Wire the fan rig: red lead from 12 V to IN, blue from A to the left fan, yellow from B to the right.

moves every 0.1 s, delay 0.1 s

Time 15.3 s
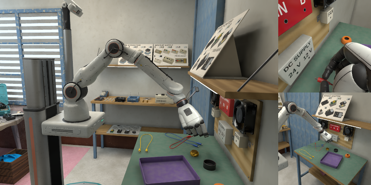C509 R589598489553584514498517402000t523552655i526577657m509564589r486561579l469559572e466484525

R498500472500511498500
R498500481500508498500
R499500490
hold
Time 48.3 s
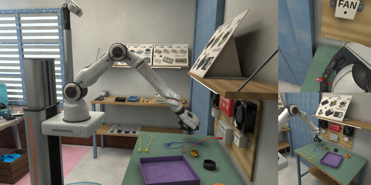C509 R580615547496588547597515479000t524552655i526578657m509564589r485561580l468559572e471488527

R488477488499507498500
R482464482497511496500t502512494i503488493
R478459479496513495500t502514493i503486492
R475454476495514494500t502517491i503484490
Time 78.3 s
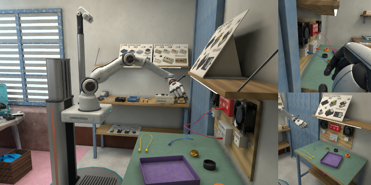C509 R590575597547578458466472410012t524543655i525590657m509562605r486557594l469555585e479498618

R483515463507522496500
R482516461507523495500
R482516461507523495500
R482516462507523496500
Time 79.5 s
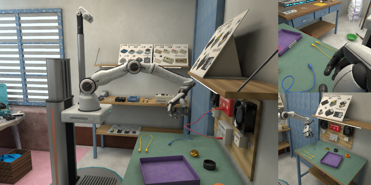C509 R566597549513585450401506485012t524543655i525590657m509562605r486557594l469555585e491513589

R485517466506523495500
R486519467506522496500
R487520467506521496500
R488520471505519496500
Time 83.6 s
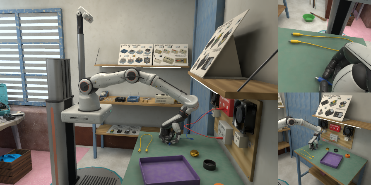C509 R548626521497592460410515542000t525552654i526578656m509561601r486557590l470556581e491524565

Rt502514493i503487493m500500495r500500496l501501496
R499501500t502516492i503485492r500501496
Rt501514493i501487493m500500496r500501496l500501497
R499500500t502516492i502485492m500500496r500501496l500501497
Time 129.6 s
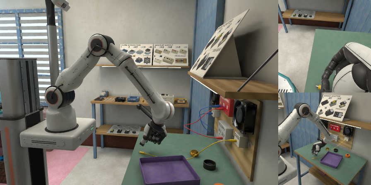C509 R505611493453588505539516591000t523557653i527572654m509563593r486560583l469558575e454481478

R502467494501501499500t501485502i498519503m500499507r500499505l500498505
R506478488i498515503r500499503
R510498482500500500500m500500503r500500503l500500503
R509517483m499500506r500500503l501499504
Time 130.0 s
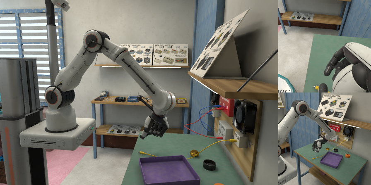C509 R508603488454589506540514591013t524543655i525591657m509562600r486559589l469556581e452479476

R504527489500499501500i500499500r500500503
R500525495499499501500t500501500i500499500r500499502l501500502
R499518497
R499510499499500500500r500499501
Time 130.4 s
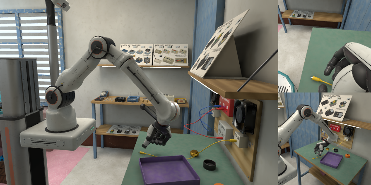C509 R509613484452588506539515591012t524543655i525591657m508562605r486558592l470555585e458486473

Rr500499501
Rr500499501
hold
hold
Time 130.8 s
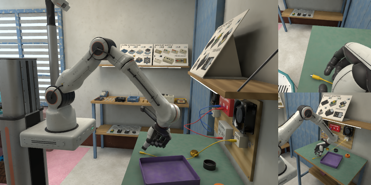C509 R509614484452588505539516591012t524543655i525591657m508562605r486557594l470555585e458486473

R498501502
R496503505
R494506509
R492508512500499500500
R492511513
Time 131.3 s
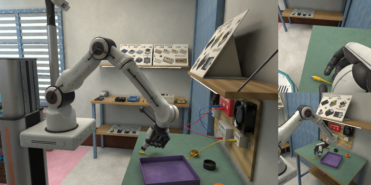C509 R508616487452588505539516591012t524543655i525591657m508562605r486557594l470555585e458486475

R492514513500499499500
R494514509500499499500
R496513505
R498511502
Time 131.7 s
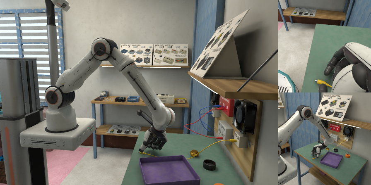C509 R505622492452588504537516591012t524543655i525591657m508562605r486557594l470555585e460488476

R499508500
R499506500
R499505500
R499503500
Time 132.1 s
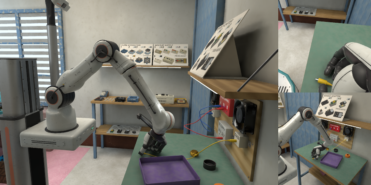C509 R505626492453588504537516591012t524543655i525591656m508562605r486557594l470555585e462489476

hold
hold
Rt500503500i499498501
Rt500504500i500497501
R499500498t500504500
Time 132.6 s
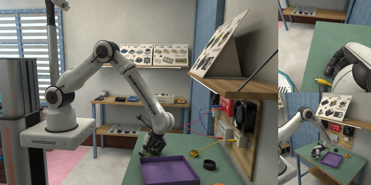C509 R505626493453588505537515592010t524544655i525589656m508562605r486557594l470555585e462489476

Rt500503500i500497501
R498500499t500503500i500496500
Ri500496500
Rt500503500i500496500
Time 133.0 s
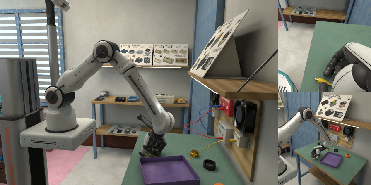C509 R505626492453588504537515591004t524548655i525585656m508562605r486557594l470555585e461489476

Rt500503500i500496500
Rt500504500
Ri501496500
Rt500498500i501496500
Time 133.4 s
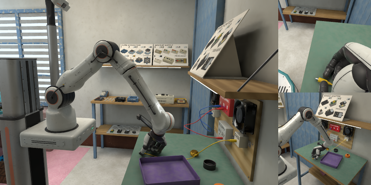C509 R505626492453588504537516591000t524552655i526582657m509562605r486557594l470555585e461489476

Ri501496500
Ri500499500
Rt500505498i500497498m500500499r500500499l500500499
R499500500t501507498i500496498m500500497r500500497l500500497
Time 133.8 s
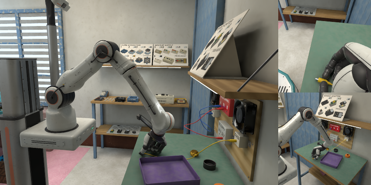C509 R505626492453588504537516591000t524550655i527578657m509562605r486557594l470555585e462489476

Ri500497498m500500496r500500496
R499500500i501496498m500500496l501501497
Rt501506498i501495498m500500497r500501497l501501497
R499501500i501495497m500500497
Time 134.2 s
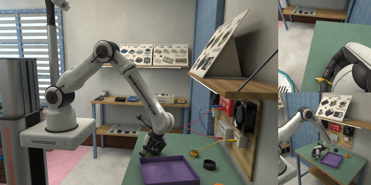C509 R505626492453588504537516591000t524552654i527578656m509562601r486557590l470556581e462489476

Rt501507497i501494497
R499500500r500500499l500500499
Rt501508496i501493496m500500499
Rt501509496m500500499r499501499
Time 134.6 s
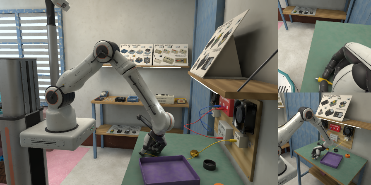C509 R505626492453588504537516591000t525552655i527578656m509562599r486558588l470557579e462489476

hold
Rt501510495i501491495m500500499r500501499l500500499
R499499500
R499496500
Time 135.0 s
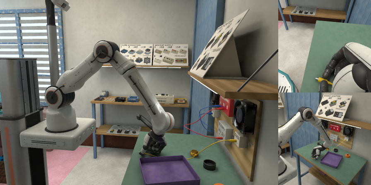C509 R505626492453588504537516591000t524552654i526578656m509562597r486559587l469557578e462489476

R499492500t501512495i502490495m500500498r500500499l501501499
R499487500t501512494i502489494r499500498
R499484500
R500481499t502513494i503488493m500500499l500500499
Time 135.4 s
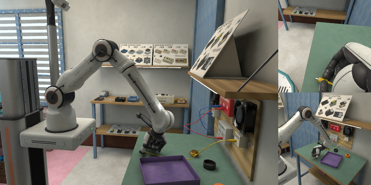C509 R505622492453588504537516591000t524552655i526578657m509562596r486559585l470557577e459486476

R500480500
R499483500t502514493i503487492m500501499r500501499
R499488500
Rt501515492i501485491m500500499r500501498l501501499
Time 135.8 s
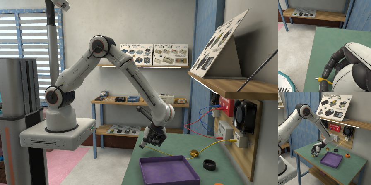C509 R505615492453588504537516591000t525553655i528578657m509563595r486559584l469557577e456483477

R499498500
Rt502516491i501484490m500500498l501500499
hold
R500498500500501501500
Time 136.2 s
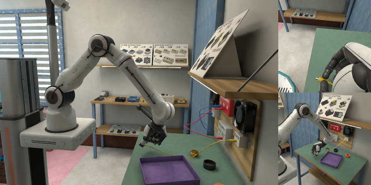C509 R505614492453588504537516591000t524553655i526578657m509563593r486560583l469558575e456483477

R503493500500505503500t503518490i504483489r500501499l500501499
R505487499499509506500
R508480499499513509500t503519490i504482489m500501499r500501498
R510476499499517511500i504481488l501500499
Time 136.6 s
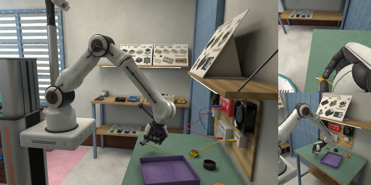C509 R506610492447585508545520587000t524553655i526578657m509563592r486560582l469559575e455483477

R512471498498520512500t503520489m500500498
R512468498498521513500i504480487
R513467498499521514500
R512468497500522514500t503521488i504479486m500501499r499501499l500500499
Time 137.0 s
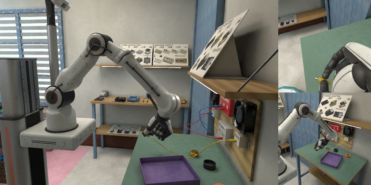C509 R512597492437574524564532569000t525553655i527578657m509563590r486560581l469559574e453481476

R511470497500521514500
R510472498501521515500
R510474499502521516500
R509477499503521516500
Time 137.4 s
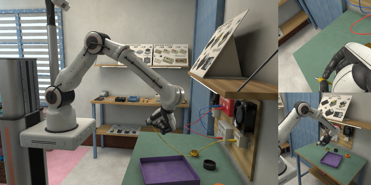C509 R517583492434558547575548546000t524553655i526578657m509564590r485561580l469559573e451480474

R509480499504520516500
R509482498505519516500
R508485498506519516500
R509487498506519517500
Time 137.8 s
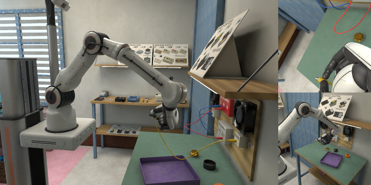C509 R522573493440539570572565526000t524553655i526578657m509564590r485561580l469559573e451481471

R510488497506518517500
R511489497507518517500
R511490497508518517500
R512491496508518517500
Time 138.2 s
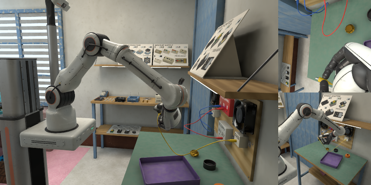C509 R527567493455517588558580514000t524553655i526578657m509564590r485561580l469559573e452483468

R514492495508518517500
R516493494507518517500
R519494493507518517500
R521494493508518516500
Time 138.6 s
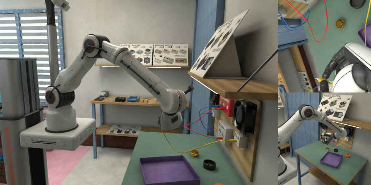C509 R536563491480497598539592511000t524553655i526578657m509564590r485561580l469559573e452485465

R525494492508519517500
R528495490508520516500
R532496490508520515500
R537497489508520515500
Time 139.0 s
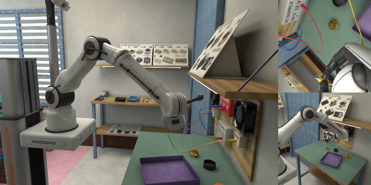C509 R550560487511483598518597515000t524553655i526578657m509564590r485561580l469559573e454487462

R542497488509520515500
R545498488509520514500
R548500489509520512500
R546500492508518510500
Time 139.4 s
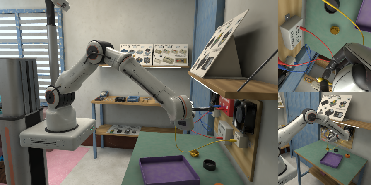C509 R571559481542476587502597525000t524553655i526578657m509564590r485561580l469559573e459493461

R540499495506515508500
R532499497505512505500
R523499498503509504500
R515499500501506503500
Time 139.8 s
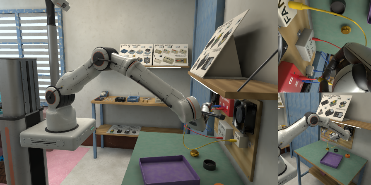C509 R589560478561474575497594535000t524553655i526578657m509564590r485561580l469559573e463499462

R507498501
R501499501500502500500
hold
hold
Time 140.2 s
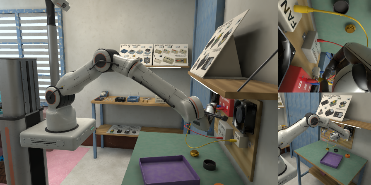C509 R592560478564475572497593535000t524553655i526578657m509564590r485561580l469559573e463499462

hold
hold
R502499501500500499500
R505499501
R507499501499501498500
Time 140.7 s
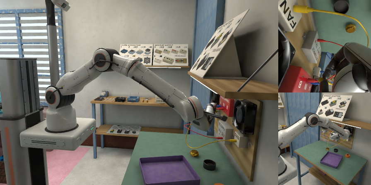C509 R593560478564474572498593535000t524553655i526578657m509564590r485561580l469559573e464500463

R507498500499501497500
R508499499499502496500
R509500499499502496500
R508499500499502497500
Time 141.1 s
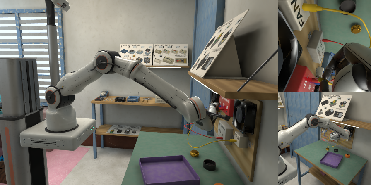C509 R597560478564472571503594534000t524553655i526578657m509564590r485561580l469559573e466502463

R507498500500501498500
R505499500
R505499499
R504498499t502521488m500500499r500500499l500501499
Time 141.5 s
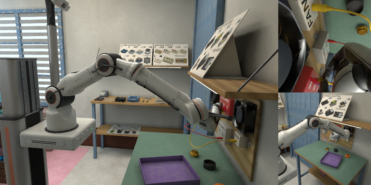C509 R601559477564471571505594534000t524553655i526578657m509564590r485561580l469559573e467505462

R502499500
R501499500500501500500
R501499499
R500500498
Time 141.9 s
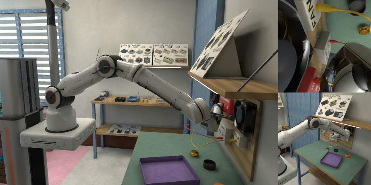C509 R602559477565471571505594534000t524553655i526578657m509564589r485561579l468560572e468505463

R499500496
R499501494
R499501494
R499499497t505523487i505478486
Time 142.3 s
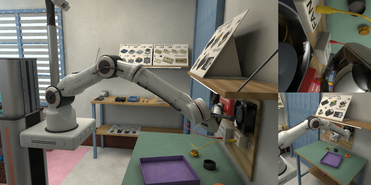C509 R602560476565471571505594534000t523553655i526578657m509564589r485561579l468560572e468506462

R500498501
hold
R499498500
hold
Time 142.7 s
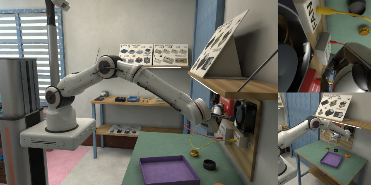C509 R602560476565471571505594534000t523553655i526578657m509564589r485561579l468560572e468506462

hold
R501498499500499501500
R502497499500499502500
R503497498500499503500
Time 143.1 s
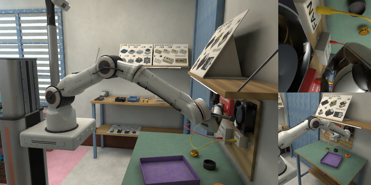C509 R602560476564472571504594534000t523553655i526579657m509564589r485561579l468560572e468507462

R504497499500499503500
R505497499501499502500
R505498499501499502500
R506498498500500501500
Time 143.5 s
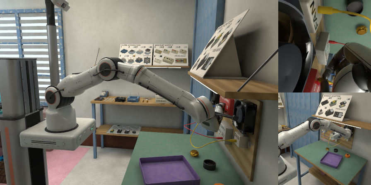C509 R603559476565474572499594535000t523554654i526579657m509564589r485561579l468560572e469510461

R505498499
R503498499
hold
hold
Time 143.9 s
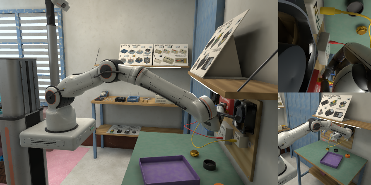C509 R604559476565475572498594534000t522554654i526579657m509564589r485561579l468560572e470510461

R501498500
R499498500
R497498500
R496498500
